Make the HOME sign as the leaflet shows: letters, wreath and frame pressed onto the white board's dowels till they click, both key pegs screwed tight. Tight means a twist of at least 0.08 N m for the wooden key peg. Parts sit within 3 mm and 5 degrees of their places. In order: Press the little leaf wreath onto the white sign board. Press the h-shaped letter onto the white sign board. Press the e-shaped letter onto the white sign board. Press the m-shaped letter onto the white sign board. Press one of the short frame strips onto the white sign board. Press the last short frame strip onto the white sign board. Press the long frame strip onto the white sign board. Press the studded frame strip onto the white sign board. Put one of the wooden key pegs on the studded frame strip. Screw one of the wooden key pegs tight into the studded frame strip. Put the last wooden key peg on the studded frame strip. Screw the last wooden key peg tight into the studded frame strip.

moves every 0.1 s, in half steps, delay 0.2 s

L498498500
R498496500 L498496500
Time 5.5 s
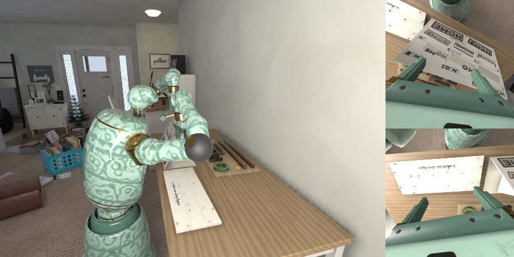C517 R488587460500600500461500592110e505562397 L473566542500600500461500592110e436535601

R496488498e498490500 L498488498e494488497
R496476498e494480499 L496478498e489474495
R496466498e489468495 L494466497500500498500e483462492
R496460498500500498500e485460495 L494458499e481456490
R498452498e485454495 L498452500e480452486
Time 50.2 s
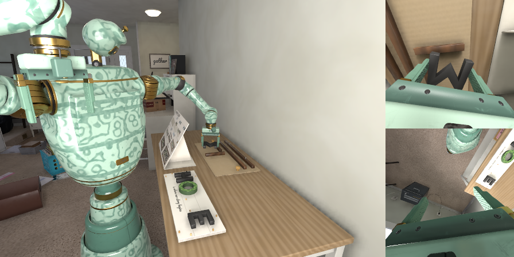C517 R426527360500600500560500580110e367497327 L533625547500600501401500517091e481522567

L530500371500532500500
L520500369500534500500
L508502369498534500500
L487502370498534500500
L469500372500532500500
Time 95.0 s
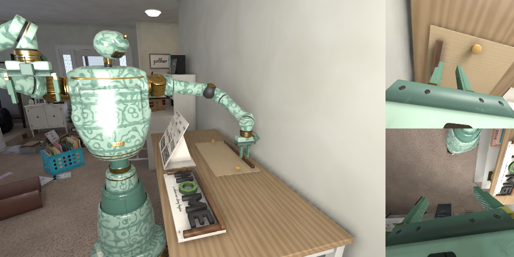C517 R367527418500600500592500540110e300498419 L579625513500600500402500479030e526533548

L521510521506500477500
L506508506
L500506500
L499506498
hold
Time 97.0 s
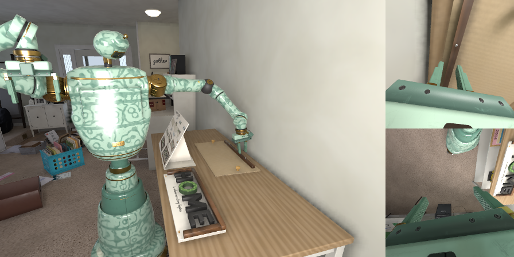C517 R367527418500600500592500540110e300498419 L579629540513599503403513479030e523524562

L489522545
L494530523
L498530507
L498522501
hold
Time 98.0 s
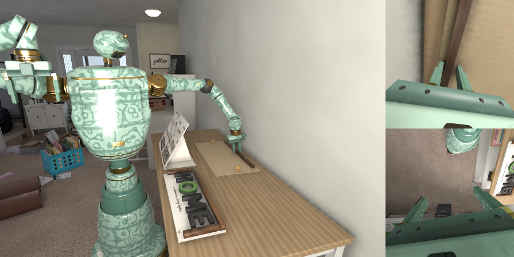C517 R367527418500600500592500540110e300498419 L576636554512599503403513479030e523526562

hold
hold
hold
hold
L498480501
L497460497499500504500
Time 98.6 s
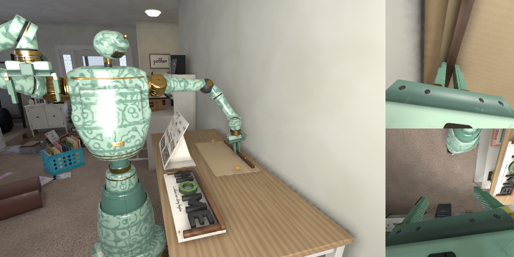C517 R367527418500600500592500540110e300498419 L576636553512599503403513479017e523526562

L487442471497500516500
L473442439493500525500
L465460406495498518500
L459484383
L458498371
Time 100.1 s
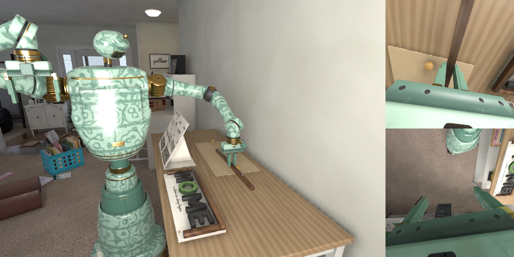C517 R367527418500600500592500540110e300497419 L549624477499600500403500477017e527538539

L448500380
L428500395498500501500
L404502415
L386502437
L377502454
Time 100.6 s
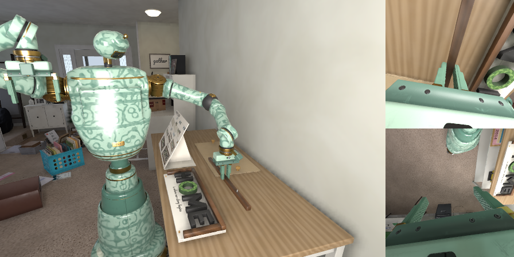C517 R367527418500600500592500540110e300498419 L532625448499600500403499476017e524546517

L373502462
L372504464500500500500
L372504464
L374504464
L383502467
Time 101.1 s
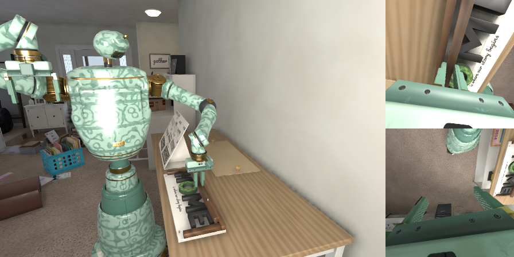C517 R367527418500600500592500540110e300498419 L499626437500600500403500476017e519551505

L397502471
L425506479
L452512486
L475512495
L491510499
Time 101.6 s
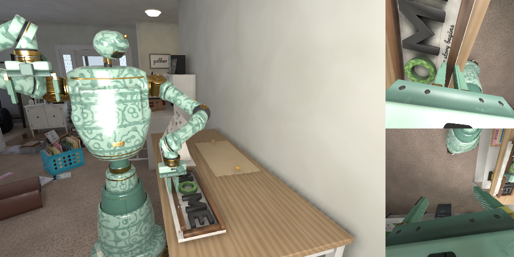C517 R367527418500600500592500540110e300498419 L476627431500600500403500476017e511556493

L500506500
hold
L500500500
L501500502
hold
hold
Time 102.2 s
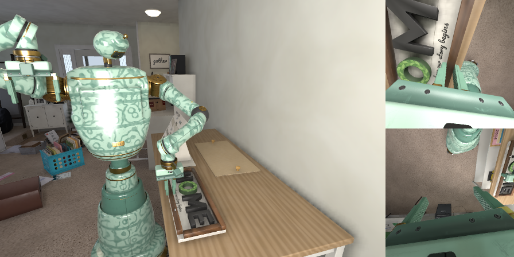C517 R367527418500600500592500540110e300498419 L475629430500600500403500476017e510557493

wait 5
L496500501
L494504502
L494510502
L498514501
L505510503
L509506503
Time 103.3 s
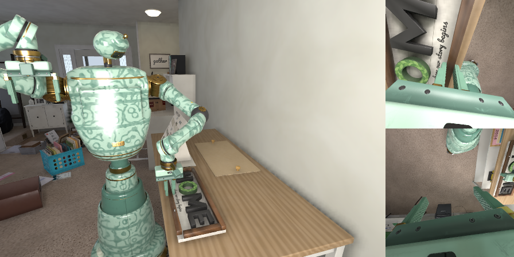C517 R367527418500600500592500540110e300498419 L474631431500600500403500476017e509558492

L507506502
L503510501
L501514502
L499514503
L499510503
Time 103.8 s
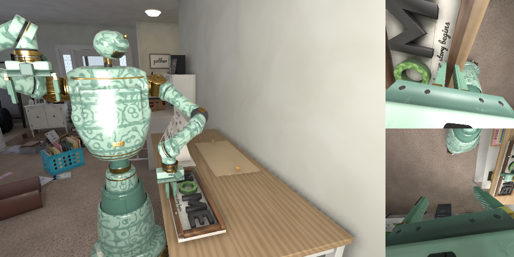C517 R367527418500600500592500540110e300498419 L476633431500600500403500476017e509559493

hold
hold
L499514504
L499518504
L499522504
L499526504
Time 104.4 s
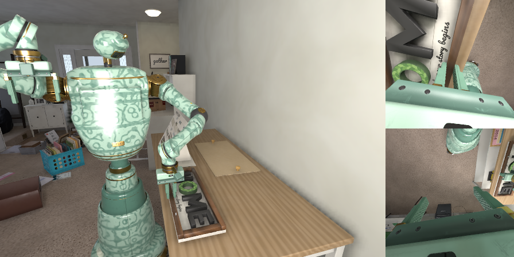C517 R367527418500600500592500540110e300498419 L476634431500600500403500476017e509559493

hold
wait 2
L499514504
L499506504500498500510
L499504504500500500506
hold
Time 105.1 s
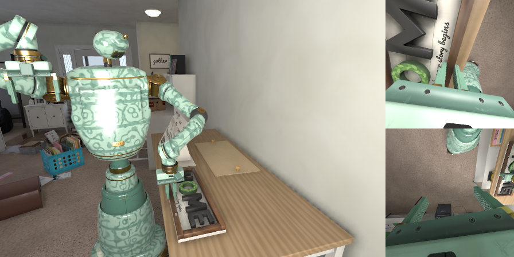C517 R367527418500600500592500540110e300498419 L476634431500600500403500476017e509560493

hold
L500494500
L500480500
L505460503
L525446519
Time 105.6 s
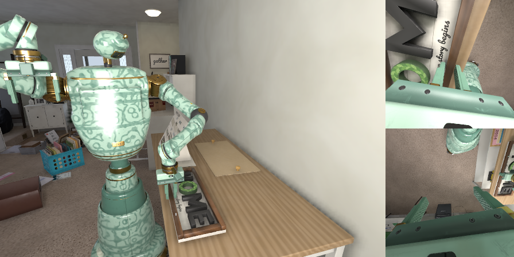C517 R367527418500600500592500540110e300498419 L476634431500600500403500476023e510559493

L552444540500498500519
L582462561
L601484575502500499500
L609498581
L609500581
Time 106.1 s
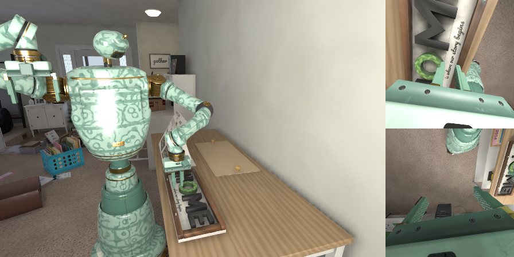C517 R367527418500600500592500540110e300498419 L488623440500600499403500475023e520550507

L609500581
L609498581
L610498583
L610498583
L609498581
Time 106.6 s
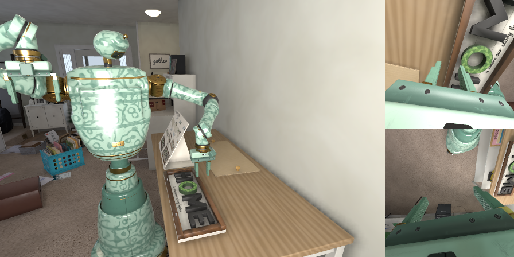C517 R367527418500600500592500540110e300498419 L517623461500600499403500476042e527542531

L608498579
L608500579
L608500579
L598498574500500500500
L587498565
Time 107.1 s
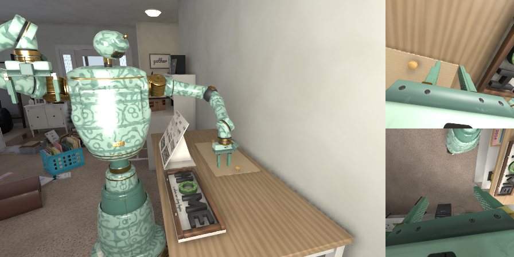C517 R367527418500600500592500540110e300498419 L545623482500600499403500476042e527535545

L565504549
L544510533
L520512517502500499500
L506510505
L500508500
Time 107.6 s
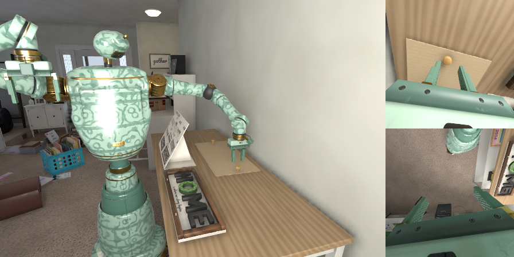C517 R367527418500600500592500540110e300498419 L563624495500600499403500476042e527534547

hold
L498502501
hold
hold
hold
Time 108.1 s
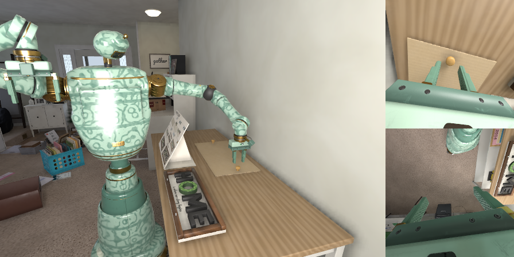C517 R367527418500600500592500540110e300498419 L564626495500600500403500476042e527535547

L499516498
L497532499
L497542499
L498538501
L500524500
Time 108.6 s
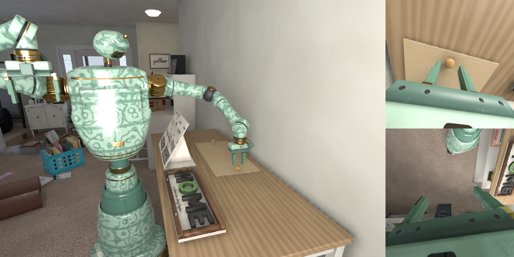C517 R367527418500600500592500540110e300498419 L563631494500600500403500476042e526538544

hold
hold
L498498501500500500460
L500498500500500500460
L500498500500500500473
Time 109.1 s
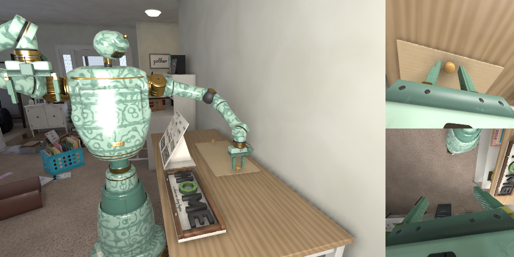C517 R367527418500600500592500540110e300498419 L563635494500600500403500476027e526539543

hold
hold
hold
L501480502
L497458499500498500500
L488434487500490500500
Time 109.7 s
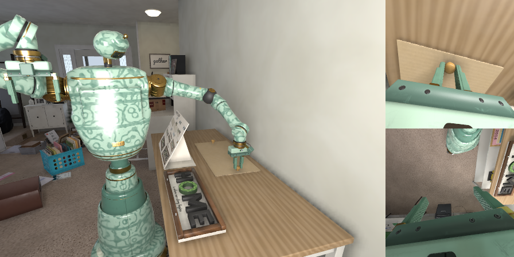C517 R367527418500600500592500540110e300498419 L563633494500600500403500476024e526539544

L474426470500478500500
L451448444500456500500
L431476419500436500500
L420496403500428500500
L419500402499426498500e504524444
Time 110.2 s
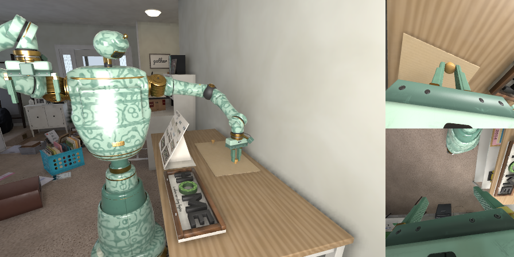C517 R367527418500600500592500540110e300498419 L554620484500600500414500448024e527535545

L417500402497424499500
L418498404498426501500
L418500404498426501500
L417500402500426500500
L417500402499424498500
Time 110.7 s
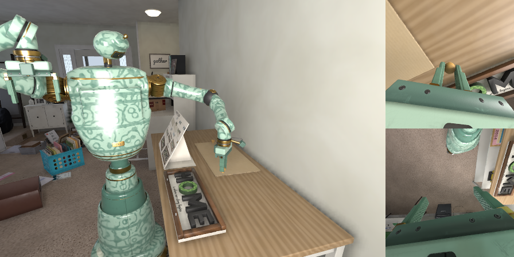C517 R367527418500600500592500540110e300498419 L533620458500600500465500406024e527542528

L418500404499424498500
L418500404497424499500
L418500404498424501500
L420500403497426499500
L420500403499426498500
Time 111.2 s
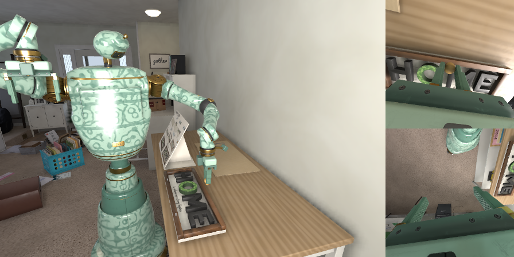C517 R367527418500600500592500540110e300498419 L511620433500600500532500405024e519552505

L418500404499426498500e436508403
L418498406497426499500e434494403
L425498414497432499500e433488414
L437500425498442501500
L454504445498458501500
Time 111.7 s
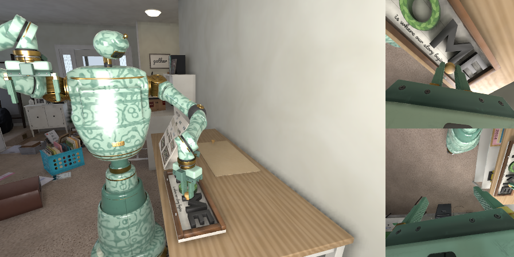C517 R367527418500600500592500540110e300498419 L490620409500600501583500444024e502553480

L470510465497472499500
L487512485497486499500
L496510495
L502506499
L501504502500500500500
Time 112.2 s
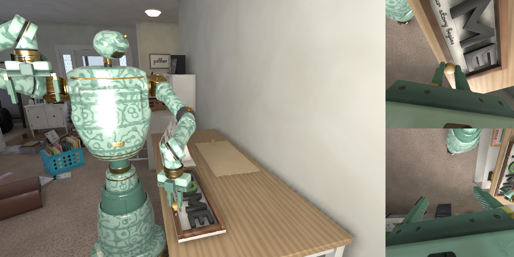C517 R367527418500600500592500540110e300498419 L483622401500600500593500464024e493554472

L501502502
hold
hold
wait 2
L501506504
L502512506
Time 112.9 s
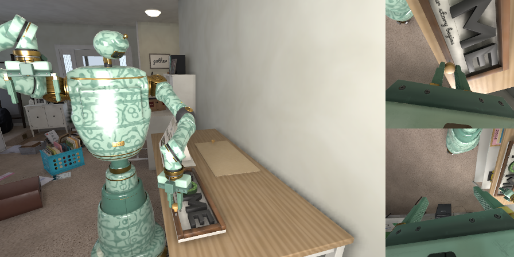C517 R367527418500600500592500540110e300498419 L483623401500600500593500464024e492554472

L501514504
L500512500
L497510497
L497510497
L498508501
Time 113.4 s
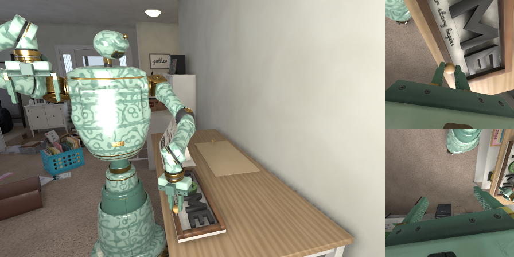C517 R367527418500600500592500540110e300498419 L483626401500600500593500464024e491556472

L501506502
L501506502
hold
hold
L500504500
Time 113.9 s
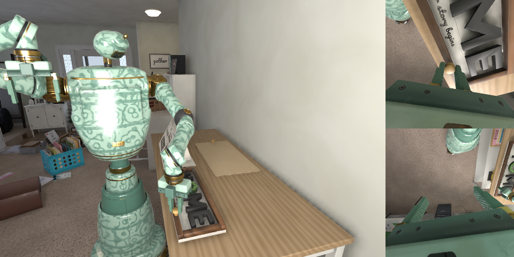C517 R367527418500600500592500540110e300498419 L483627401500600500593500464024e490557472

L500506500
hold
hold
hold
L501506502501548502500
L501506502501598502500
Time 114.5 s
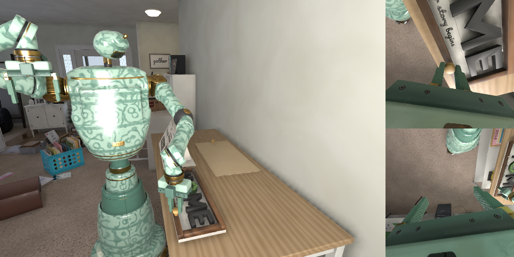C517 R367527418500600500592500540110e300498419 L483627401500600500593500464024e490557471

L501506502503624501500
L499506503502626499500
L499506503502626499500
L499506503503626501500
L499506503503626501500
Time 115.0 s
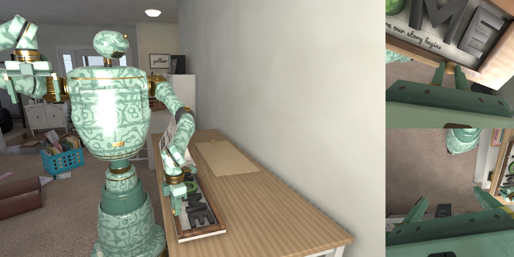C517 R367527418500600500592500540110e300498419 L483627401500600500520500402024e492553471

L499506503503628501500
L499506503502628499500
L499506503502626499500
L499506503502626499500
L499506504504626499500
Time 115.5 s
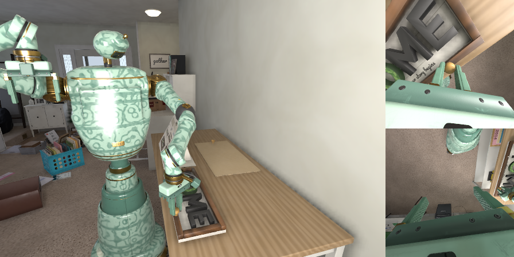C517 R367527418500600500592500540110e300498419 L483628400500600499421500439024e492550470

L499506504504626499500
L499506504503626501500
L499506504503626501500
L501506504502626499500
L501506504502626499500
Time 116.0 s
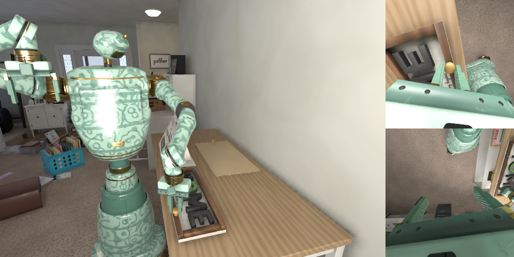C517 R367527418500600500592500540110e300498419 L483628400500600499411501545024e493547469

L501506504502628499500e497502499
L501506504502628499500
L501506504503626501500
L501506502504626499500
L501506502504618499510
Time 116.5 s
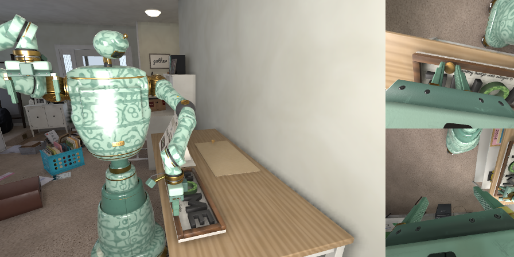C517 R367527418500600500592500540110e300498419 L483628401500600499502501600024e493546468

L501506502502576499500
L501502502500530500500
L501498502500506500500
L501498502500492500500
L500498500500450500500
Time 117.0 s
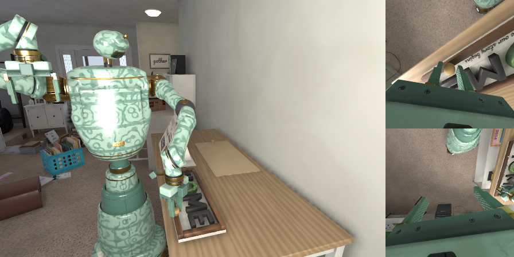C517 R367527418500600500592500540110e300498419 L483628401500600499556501583034e492545468

L500500500500406500500
L500500500500384500500
L499500503499378498500
L501498502499378498500
L500498500497378499500
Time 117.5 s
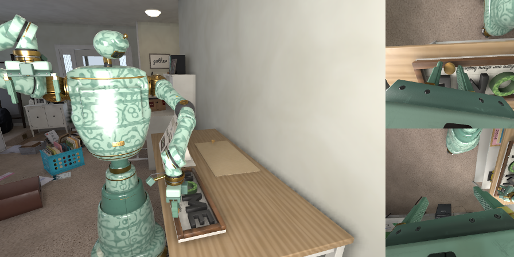C517 R367527418500600500592500540110e300498419 L483628401500600500482500598034e492546468

L500498500497378499500
L498500501499378498500
L500500500500378500500
L498500501498378501500e500516506
L501500502497378499500
